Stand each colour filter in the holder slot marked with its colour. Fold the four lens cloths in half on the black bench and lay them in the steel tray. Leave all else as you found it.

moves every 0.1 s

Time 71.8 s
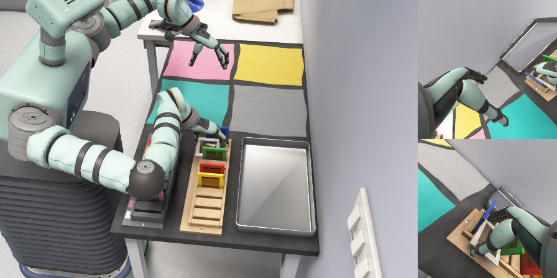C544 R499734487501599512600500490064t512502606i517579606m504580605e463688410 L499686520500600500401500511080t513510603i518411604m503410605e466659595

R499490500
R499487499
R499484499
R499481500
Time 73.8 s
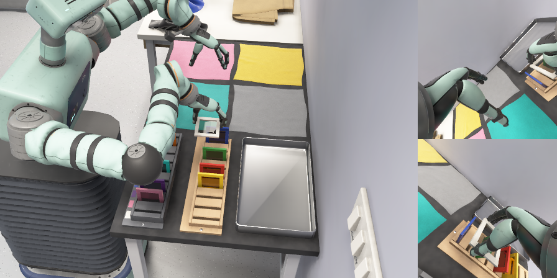C544 R499711485501599512600501490064t512502606i517578606m504579605e463673409 L499686520500600500401500511080t513510603i518411604m503410605e466658595

R493486484504500499500
R489487478508500499500
R486490475512500499500
R485494474515500499500
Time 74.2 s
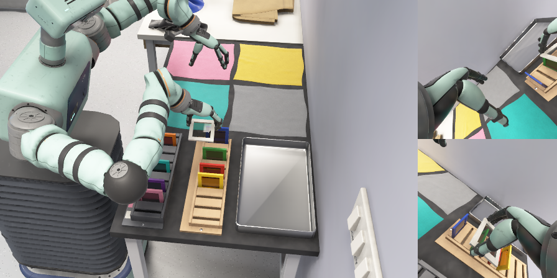C544 R495706476502596526600500490064t512502606i517578606m503579605e456674396 L499686520500600500401500511080t513510603i518411604m503410605e466659595

R484496474516500499500
R483497475517500498500
R483497475517500498500
R483497475516500499500
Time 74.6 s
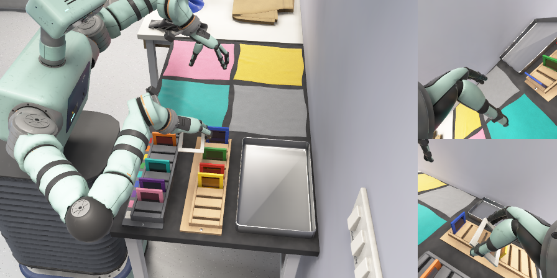C544 R488705465505586550600500490064t512502606i517578606m503579605e440680378 L499686520500600500401500511080t513510603i518411604m503410605e466659595

R484497475516500499500
R484497476517500498500
R483497476517500498500
R483497475517500499500
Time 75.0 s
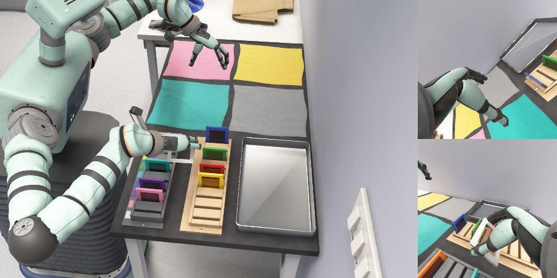C544 R481704455507571570600500490064t512502606i517578606m503579605e416680366 L499686519500600500401500511080t513510603i518411604m503410605e466659595

R484497476517500499500
R484497476517501498500
R483498477517500498500
R483498478517499499500
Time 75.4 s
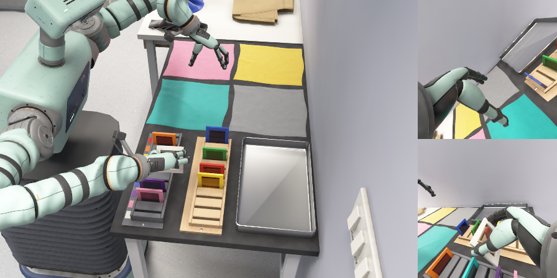C544 R474703444509551585600500490064t512502606i517578606m503579605e394659366 L499686519500600500401500511080t513510603i518411604m503410605e466659595

R484497478517500499500e488454521
R482498479517500498500e494469516
R482497478517500498500e498483510
R482497477517500499500e499494504
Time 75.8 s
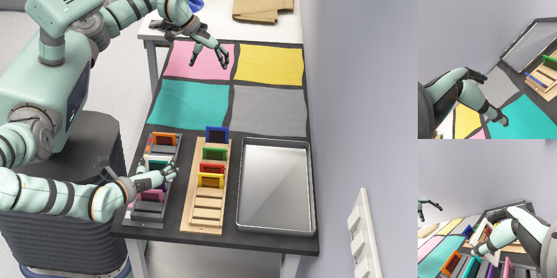C544 R467701434510528595599499489064t512502606i517578606m503579605e390643374 L499686520500600500401500511080t513510603i518411604m503410605e466659595

R483497477517500499500e499502499
R483499478517500498500e500508495
R485503480516500498500
R487509483513500499500
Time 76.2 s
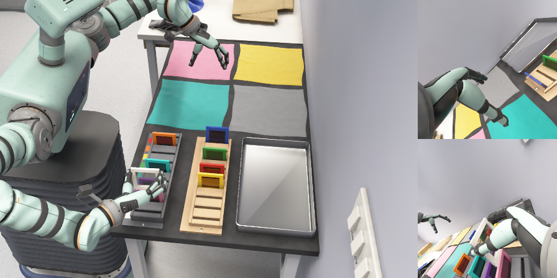C544 R461702424511505599599499489064t512502606i517578606m503579605e389644373 L499686519500600500401500511080t513510603i518411604m503410605e466659595

R491517490508499500500
R496524496
R498526500
R499525501
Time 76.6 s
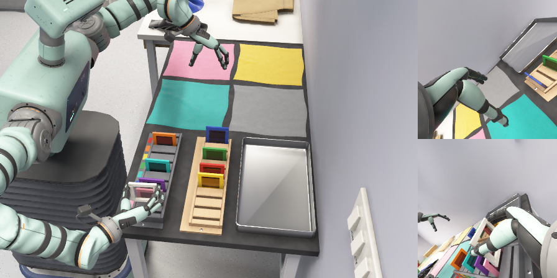C544 R459713422510500599599500490064t512502606i517578606m503579605e390655367 L499686519500600500401500511080t513510603i518411604m503410605e466659595

R499521501
R499516501
R499511501t501528498m500493500
R499506501
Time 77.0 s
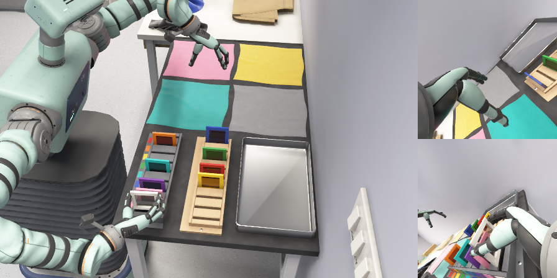C544 R459720422510500599599500490064t512502606i517578606m503579605e391664364 L499686519500600500401500511080t513510603i518411604m503410605e466659595

hold
hold
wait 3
R499498502
hold
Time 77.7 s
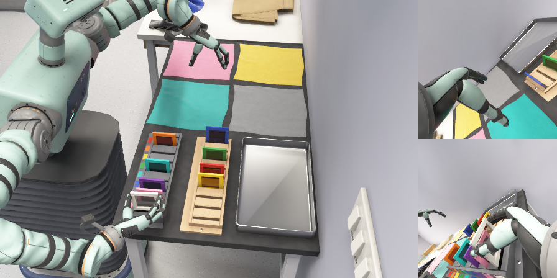C544 R459720422510500599599500490064t512502606i517578606m503579605e391665364 L499686519500600500401500511080t513510603i518411604m503410605e466659595

hold
hold
R499498501500501500500
R500499501500502500500
R500500501500502500500
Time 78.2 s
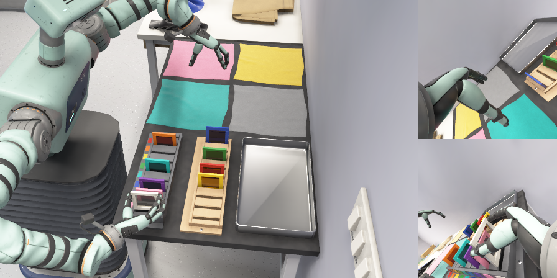C544 R460720423512500599599500488064t512502606i517578606m503579605e391665364 L499686519500600500401500511080t513510603i518411604m503410605e466659595

R500501501500502500500
R500502501500502500500
R499503501
R499503501
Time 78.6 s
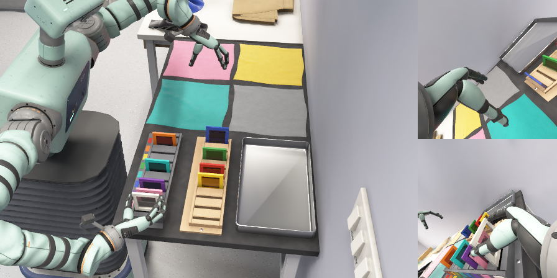C544 R460722423514500599599500486064t512502606i517578606m503580605e391666364 L499686519500600500401500511080t513510603i518411604m503410605e466659595

R499503501
R499504501
R499504501
R500504501
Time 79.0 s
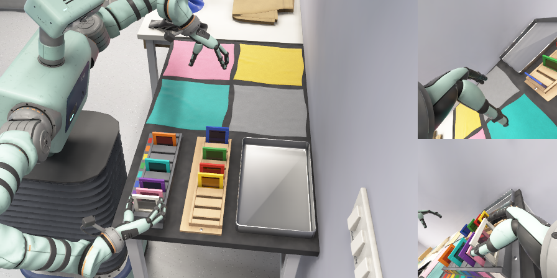C544 R460724423514500599599500486064t512502606i517578606m503579605e391669363 L499686519500600500401500511080t513510603i518411604m503410605e466659595

R500504501
R499503501
R499503500
R499504500
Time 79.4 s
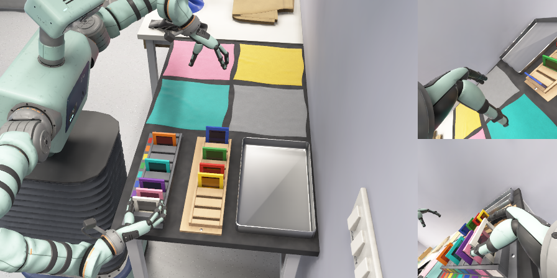C544 R460726423514500599599500486064t512502606i517578606m503579605e391671363 L499686519500600500401500511080t513510603i518411604m503410605e466659595

R499504501
R499503501
hold
hold
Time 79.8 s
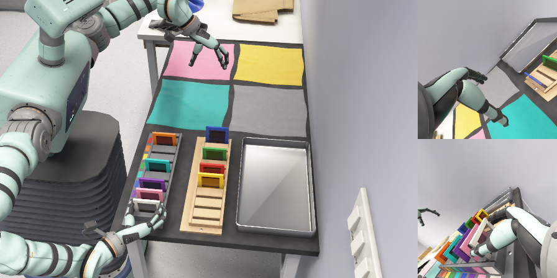C544 R460728423514500599599500486064t512502606i517578606m503579605e391673362 L499686519500600500401500511080t513510603i518411604m503410605e466659595

hold
Rt501514501i500489501m500496501
Rt501500500i500499500m500499500
Rt500499500i500501500m500501500
Rt500499500i500502500m500502499
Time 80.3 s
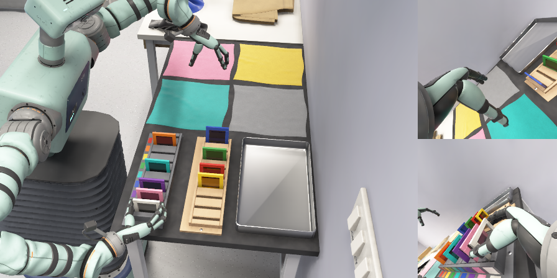C544 R460728423514500599599500486068t512499605i517580606m503580606e391673362 L499686519500600500401500511080t513510603i518411604m503410605e466659595

Rt500499500i500502500m500503500
Rt500499500i500502500m500503500
Rt500494499i500505499m500508500
Rt500493499i500506499
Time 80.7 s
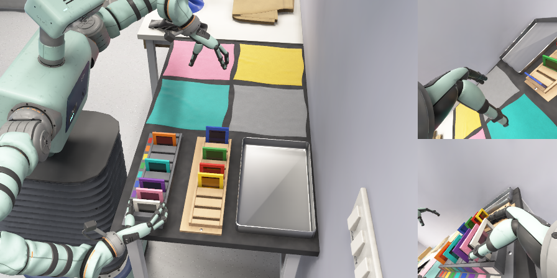C544 R460728423514500599599500486078t512495605i517585606m503586606e391673362 L499686519500600500401500511080t513510603i518411604m503410605e466659595

Rt500494499i500505499
Rt500496499
Ri500502499
hold
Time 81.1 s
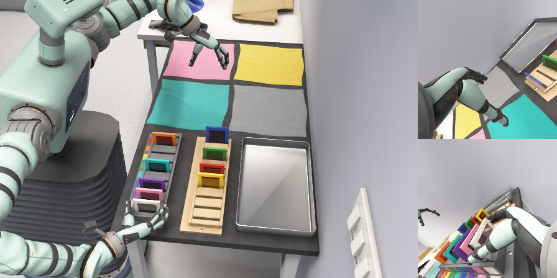C544 R460728423514500599599500486080t512490603i517588604m503589605e391673362 L499686519500600500401500511080t513510603i518411604m503410605e466659595

hold
hold
R499498499
R499497497
R498495494
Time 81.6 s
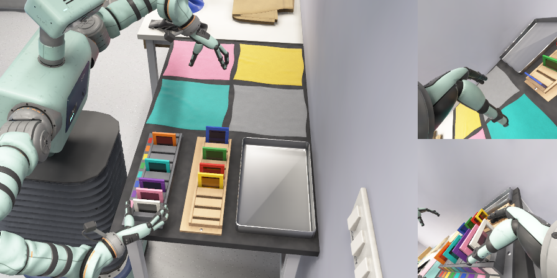C544 R460728422514500599599500486080t512490603i517589604m503589605e391673362 L499686519500600500401500511080t513510603i518411604m503410605e466659595

R498492491
R499486492
R499480494
R499477497
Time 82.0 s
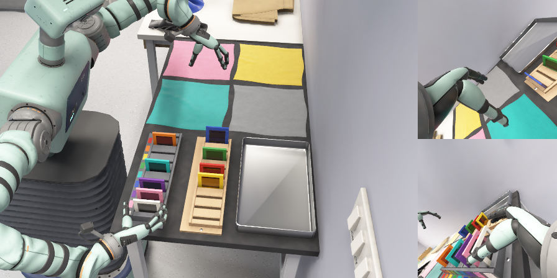C544 R460723418514501599599500486080t512490603i517589604m503589605e391666364 L499686519500600500401500511080t513510603i518411604m503410605e466659595

R499477499
R499481500
R499485500
R499489500
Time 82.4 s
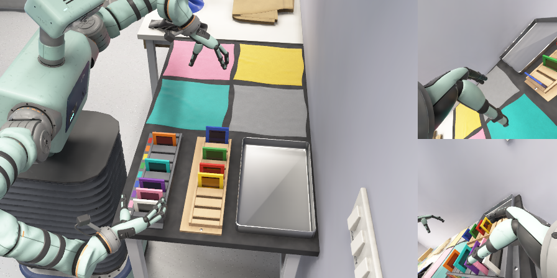C544 R460715417514501599599501486080t512490603i517589604m503589605e391657367 L499686519500600500401500511080t513510603i518411604m503410605e466659595

R499492500
hold
hold
hold
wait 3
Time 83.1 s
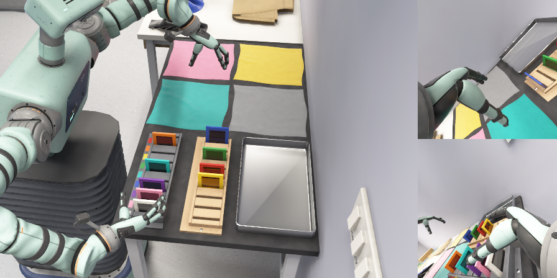C544 R460713417514500599599500486080t512490603i517589604m503589605e391656367 L499686519500600500401500511080t513510603i518411604m503410605e466659595

R499498501499500500500t500504501i500491501m500495500e505496502
R501497501497501499500t500510501i500485501m500489500e504496502
R503497502495501498500t500512501i500486501m500488500
R504496502493502497500t500512500i500488500m500488500
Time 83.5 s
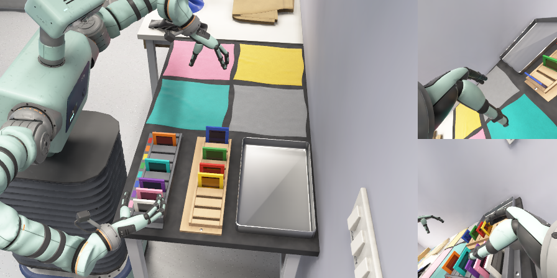C544 R461713417515504599599498485066t512499605i517575605m503580605e392654368 L499686519500600500401500511080t513510603i518411604m503410605e466658595

R506495503491503496500t500511500i500488500m500488500
R508494504488504495500t500511500i500488500m500488500
R509494503487504494500t500511500i500488500m500488500
R508494503487504494500t500510500i500489500m500488500
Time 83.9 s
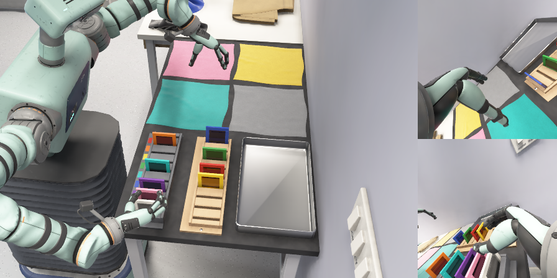C544 R465712418521519596597488481038t512512605i517561605m503565605e392650370 L499686519500600500401500511080t513510603i518411604m503410605e466659595

R508495504487504495500t500510500i500495500m500489500
R508495504487504496500t500510500i500496500m500495500
R509494504487504497500t500504500m500496500
R509495504486504497500m500499500
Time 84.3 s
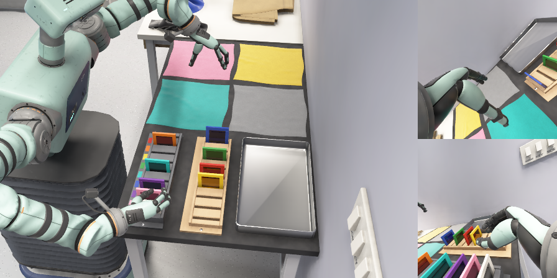C544 R469711419529536589595478478019t512523605i517554606m503556605e391646372 L499686519500600500401500511080t513510603i518411604m503410605e466659595

R508495505486503497500t501506498i500496499m500496499
R508495505486502498500t500503500i501500500m500499500
R508495505486502499500
R508495504486502499500i500502500
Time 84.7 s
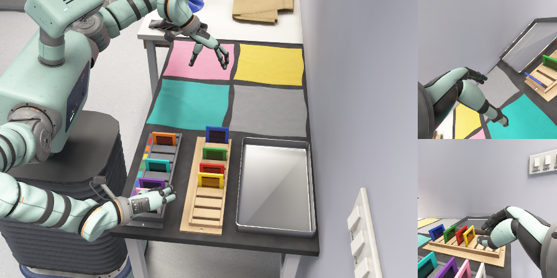C544 R474710421533553578593470481015t513526604i518553605m503553605e390642374 L499686519500600500401500511080t513510603i518411604m503410605e466659595

R508495505485500500500
R508495506485498501500
R508496505486497502500
R509496505487497502500
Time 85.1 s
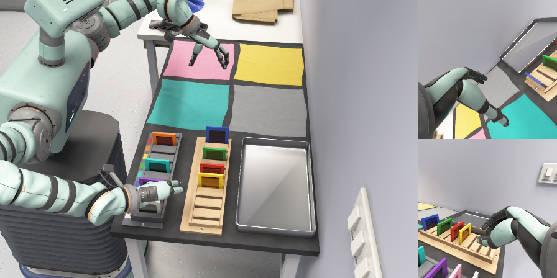C544 R478709423531570565594468490016t512525605i518554605m503554605e391639377 L499686519500600500401500511080t513510603i518411604m503410605e466658595

R509496505487496502500
R508496506487494503500
R508496506488493503500e503516489
R508497505489492502500
